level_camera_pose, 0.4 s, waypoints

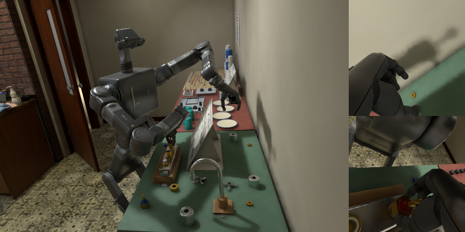R -90 641 1232, 0 100 -1, -59 1 81, 18, tips 16 24 124, 15 68 125, 6 45 68, -10 41 57, -21 40 52. L 248 455 1188, 0 100 0, -98 0 20, 35, tips 15 -13 125, 15 -81 126, 6 -43 74, -10 -40 66, -21 -39 59. Base. Camera 747, -4 36 93, 99 11 0
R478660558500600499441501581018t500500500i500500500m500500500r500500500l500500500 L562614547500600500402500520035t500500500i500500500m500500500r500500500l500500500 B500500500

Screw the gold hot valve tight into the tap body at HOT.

R478660557500600500522500598003t501519494i503480494m500500497r499501499
